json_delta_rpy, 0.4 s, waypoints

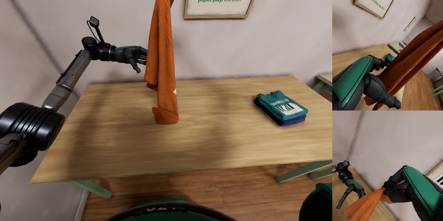R 545 -40 610, 23 28 -93, 85 41 34, 0, tips 14 45 123, 23 51 126, 5 53 126, -12 47 122, -28 49 109. L 559 31 372, -63 -72 -30, -75 66 -1, 96, tips 15 10 123, 21 -102 125, 4 -104 126, -12 -104 122, -28 -102 104. Base. Camera 97 -6 602, 67 -5 -74, -7 -100 0

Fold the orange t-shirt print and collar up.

{"right": {"position": {"x": -0.1, "y": 0.0, "z": 0.0}, "rotation": {"roll": 0.0, "pitch": 0.0, "yaw": -0.1}, "thumb": {"thumb_x": 8.0, "thumb_y": 39.4, "thumb_z": -25.8}, "index": {"index_x": -5.1, "index_y": -27.3, "index_z": -14.8}, "middle": {"middle_x": 0.3, "middle_y": -15.4, "middle_z": -8.6}, "ring": {"ring_x": 0.0, "ring_y": -0.1, "ring_z": 0.0}, "little": {"little_x": 0.2, "little_y": 0.8, "little_z": 0.0}}, "left": {"position": {"x": -9.5, "y": -3.9, "z": -1.5}, "rotation": {"roll": 0.0, "pitch": 0.0, "yaw": 0.1}, "thumb": {"thumb_x": 0.1, "thumb_y": 0.1, "thumb_z": 0.0}, "index": {"index_x": 0.1, "index_y": -1.6, "index_z": -1.0}, "middle": {"middle_x": 0.1, "middle_y": -0.2, "middle_z": 0.0}, "ring": {"ring_x": 0.1, "ring_y": -0.1, "ring_z": 0.0}, "little": {"little_x": -0.2, "little_y": -1.1, "little_z": -0.6}}, "base": {"forward": 0.1, "left": 0.0, "turn_left": 0.0}}
